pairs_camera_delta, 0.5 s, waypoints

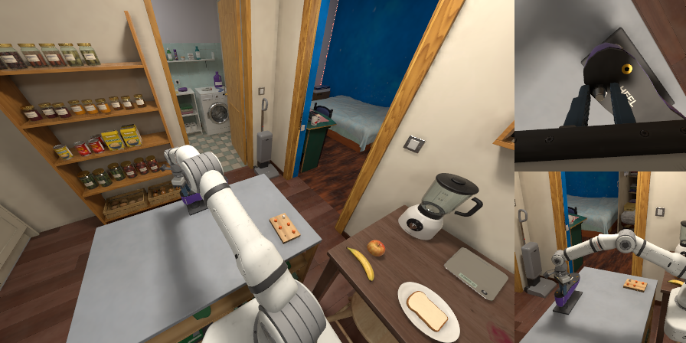R -373 107 912, 0 79 61, 10 -61 79, 25. Base. Camera 791, 0 -79 -61

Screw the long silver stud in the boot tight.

position x=+0 y=+0 z=-1 rotation rx=-0.4 ry=-53.6 rz=-40.5 | base forward=+0 left=+0 turn_left=+0.0
